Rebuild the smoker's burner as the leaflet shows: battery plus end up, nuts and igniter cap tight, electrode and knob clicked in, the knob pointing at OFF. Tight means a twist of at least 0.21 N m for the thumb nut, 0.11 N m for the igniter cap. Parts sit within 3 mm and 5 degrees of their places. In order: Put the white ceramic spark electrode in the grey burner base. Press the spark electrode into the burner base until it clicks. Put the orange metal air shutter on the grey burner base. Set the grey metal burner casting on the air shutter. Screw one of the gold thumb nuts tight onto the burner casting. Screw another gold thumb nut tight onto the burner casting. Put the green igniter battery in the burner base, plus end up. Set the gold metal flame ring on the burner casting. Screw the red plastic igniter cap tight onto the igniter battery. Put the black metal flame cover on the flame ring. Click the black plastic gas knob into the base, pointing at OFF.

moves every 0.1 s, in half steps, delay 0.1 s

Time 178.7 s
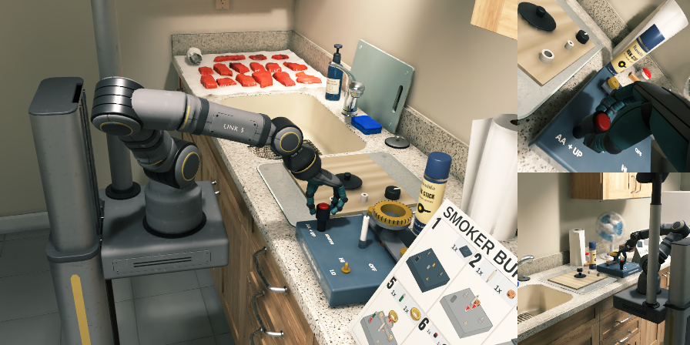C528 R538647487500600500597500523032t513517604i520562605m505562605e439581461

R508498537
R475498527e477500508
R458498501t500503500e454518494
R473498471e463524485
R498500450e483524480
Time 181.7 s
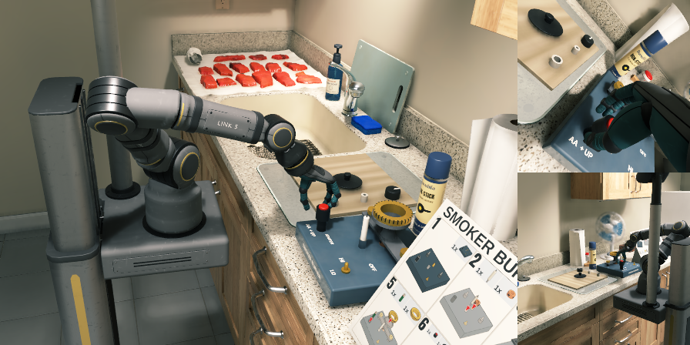C528 R535647489501600500597499523034t514518604i520562605m506567606e437581461

R519502445m499492498e510516480
R541502471m499492498e541496490
R546502506i498491499m500497499e554482503
R530502532i499496500m500501500e536478513
R505500545i500499500m500502501e513478521
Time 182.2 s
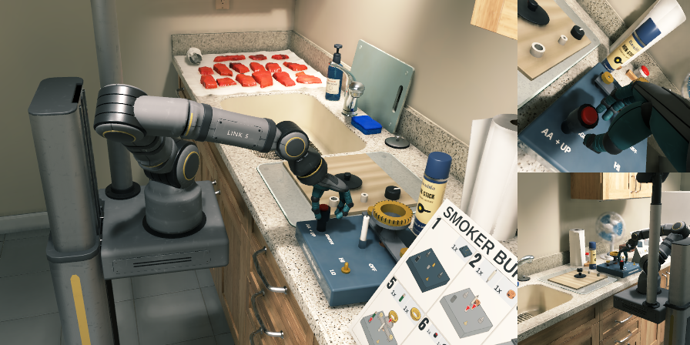C528 R542647483500600500597500523032t513516604i520561605m505560604e441583458

R496500552e508476523
R485500549t505504500i500501500e492482522
R461500534t506509500i500501500e462500513
R455500505t504510500e447516499
R471498472t501504500e461524486
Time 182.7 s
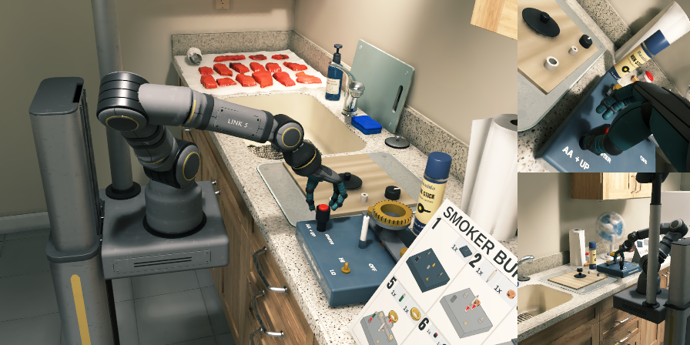C528 R537647492500600500597500523034t513516604i520562605m505563605e441579462

R498500450t499500500e482524479
R508502436e490526476
R519502445m499492498e508516480
R541502471t500499500i499494500m500492498e541496490
R546502506i499491499m500497499e554480503
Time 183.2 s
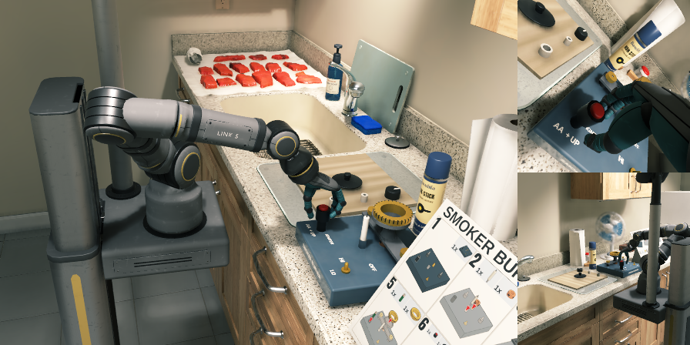C528 R537647482500600500597500523035t513517604i520567606m505562605e436584458

R530502532m500501500e536476513
R505500545i500499500e513478521
R496500552i500501501e508478523
R485500549t505504500e492484520
R462500536t507508500i500501500e461500511
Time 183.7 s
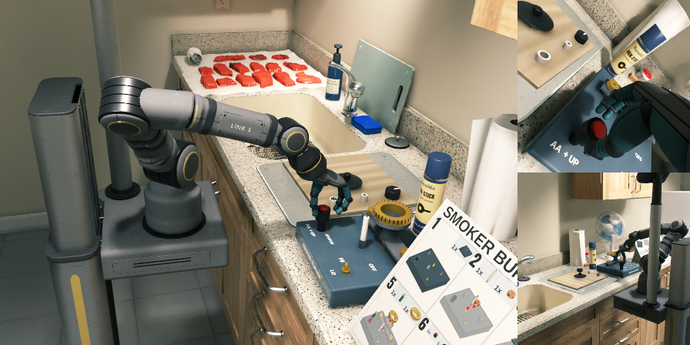C528 R541647489500600500597500523041t509509605i520561606m505562605e443580460

R455500505t505510500e447514499
R471498472t501504500e460522488
R497500448t499500500e482524479
R508502436m500497500e490526476
R504502442m499492499e491522480
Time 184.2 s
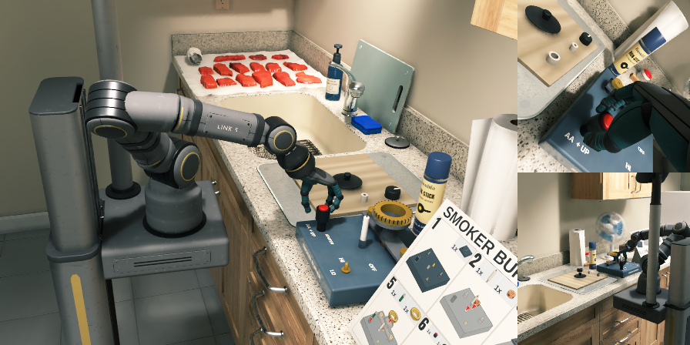C528 R536647487501600500597499523036t514518605i521564606m506569606e437582460

R498502463m499492499e492514490
Ri499490499m500497500e497506497
Ri499489499m500501500
Ri499489499
Ri499489499m500501500
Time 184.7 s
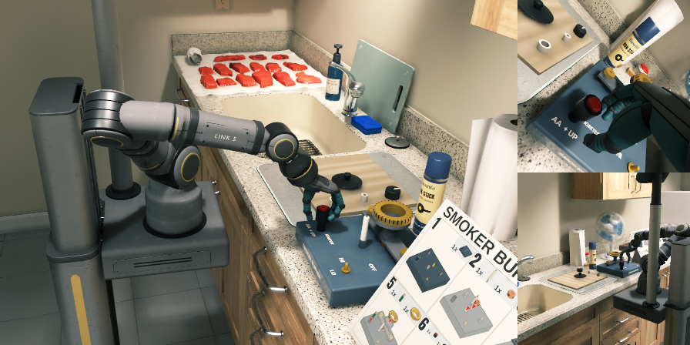C528 R536647480500600500597500523035t513517605i520567606m505561605e435585458

Ri500489499
Ri500489498
Ri501490498
hold
hold
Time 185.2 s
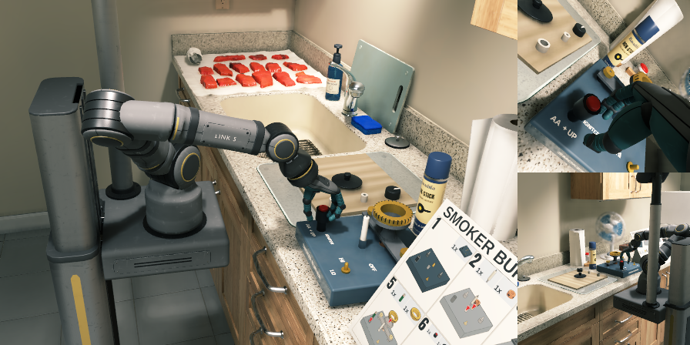C528 R536647480500600500597500522033t513517605i519562605m505562605e435585458

R527502510
R549504519
R541504535i501495499
R517502543i501500501
R498500549i500506501
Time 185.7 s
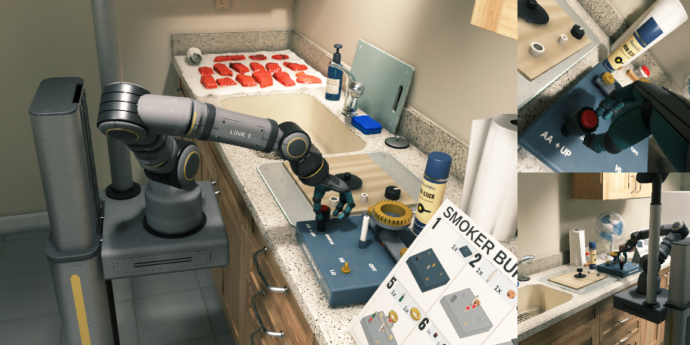C528 R542648484500600500597500523030t512516605i520555604m505562605e442582458

R493500553i500507501
R474500542t505506500e479492513
R455500522t505509499e452510501
R462500487t503506499e452522489
R487498460t500501500e473524482
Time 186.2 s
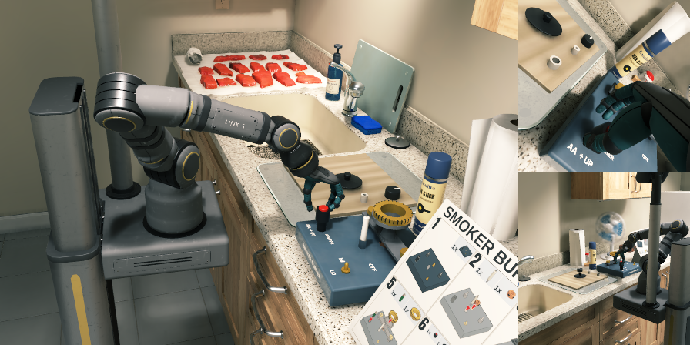C528 R536648491500600500597500523032t513517604i520562605m505562605e440580462

R506500441e488526477
R512502435e496524476
R530502456m499492498e525508485
R548502486i497493500m499493499e551488495
R540500518i498492500m500499500e547478509
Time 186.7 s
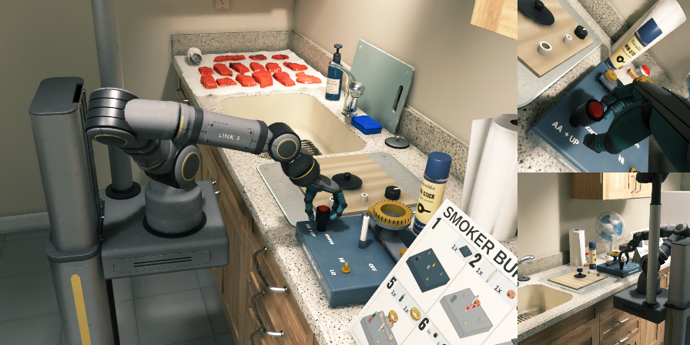C528 R538648482500600501597500523034t513517604i521565605m505562605e437585457

R515500539i500498500e525476517
R498500549e508478523
R493500553i500501500e506478523
R474500542t507505500i500501500e480490517
R454498526t511509500e452506508
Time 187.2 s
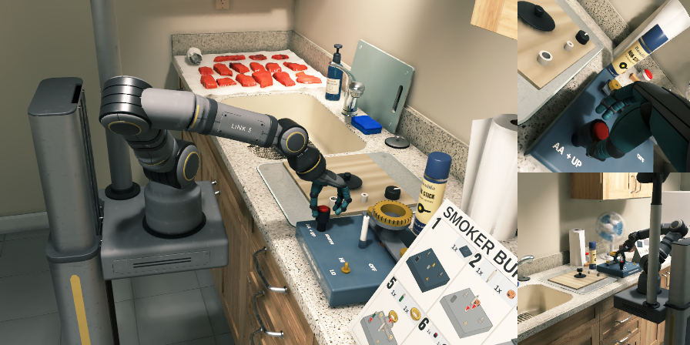C528 R540648489500600500597500523040t506509604i520561605m505562605e443580460

R461500490t507508500e451520493
R488500464t501502500e474520486
R516502465t498499500e506510485
R528502476500496500500t498496500i500502500m499498499e522508484
R521500489500464500500m498496499e528548446
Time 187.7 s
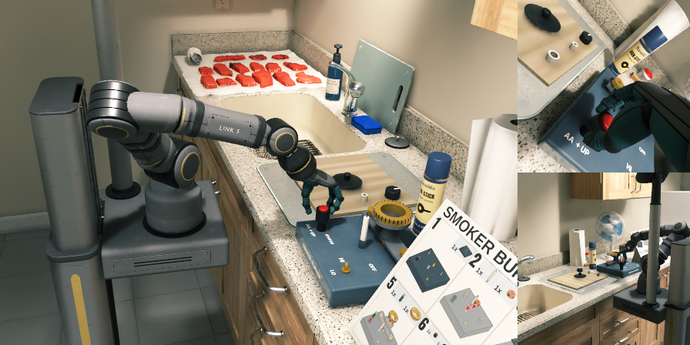C528 R537648487500600500597500524034t514517604i520562605m506566606e437582460

R512500498500432500500t499498500i500502500e533590417
R504502501500436500500i500501500m499500500e528586427
R503504501500462500500m501500500
hold
R501500502t500503500i500497500m501497500
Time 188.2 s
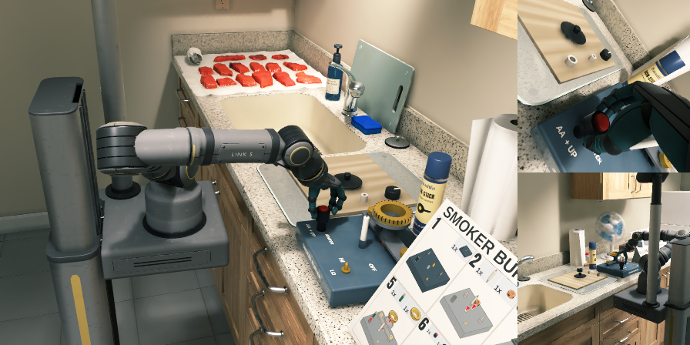C528 R538648487500600500584499555036t513515604i520564605m505564605e443595448

Rt500505500i500495500m500495500
Ri500495500
Rt500504500i500495500m500495500
Rt500499500i500495500m500495500
Ri500495500m499500500
Rt500506499i500498499m500498499
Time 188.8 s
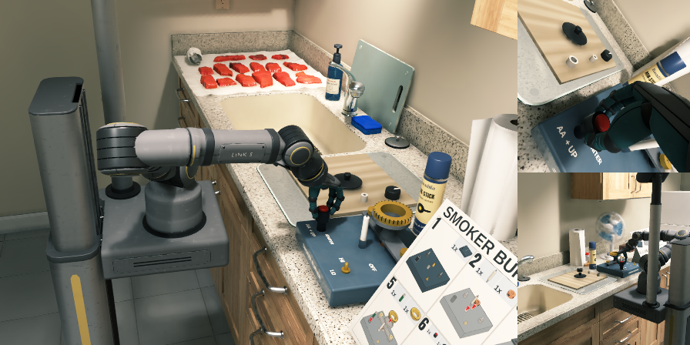C528 R538648487500600500584500555028t513517605i520558606m506558606e443596447

Rt501515497i499495499m500495498
Rt502521495i499493498m500491497
Rt501516496i499493498m500493497
R503498501500504500500i499492498m499492497
R503498501500522500500t501516496
R502498499500544500500
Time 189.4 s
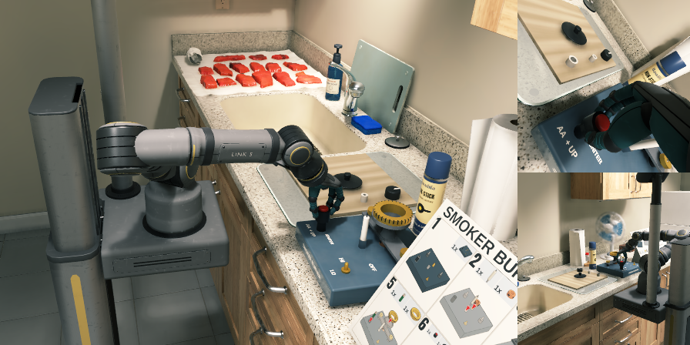C528 R538648487500600500584500554025t513520604i520557605m505558605e443595448

R502498499500560500500
R502498499500566500500t503519494i498491497m500491497
R502498499500566500500t505521494i498490497m500490497e493414597
R502498499500566500500t507521493m500489496
R502498499500566500500i498490497
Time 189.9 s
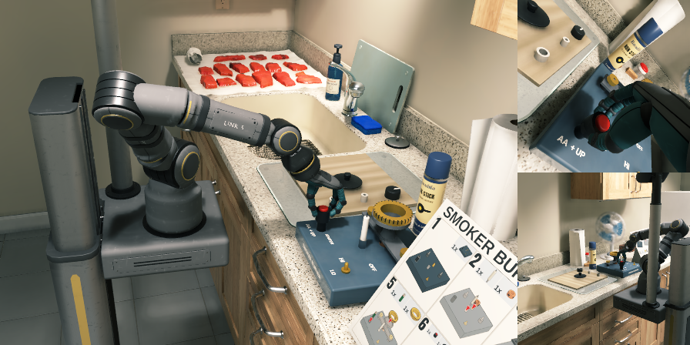C528 R538648487500600500599500512024t508521604i521556605m505558605e440579463

R502498499500562500500t509521494
R501500497500544500500
Rt512521494i497490497
hold
R501498497501504502500t514521493
